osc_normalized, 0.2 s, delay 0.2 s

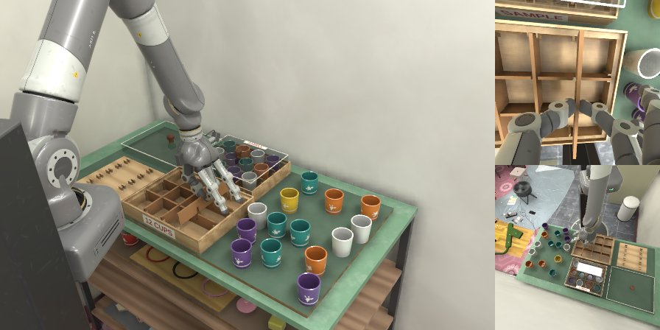R 457 -157 104, -5 -11 -99, -43 -90 12, 0, tips 0 -13 175, 30 100 175, 0 9 177, -30 100 175. Base. Camera -530 -535 835, 83 21 -52, 22 -98 -5

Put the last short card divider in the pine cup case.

[-0.004, -0.001, -0.034, 0.011, -0.030, 0.000, 1.00, 0.000, 0.000, 0.000, 0.000, 0.000, 0.000, 0.000, 0.000, 0.000, 0.000, 0.000, 0.000, 0.000, 0.000, 0.000]
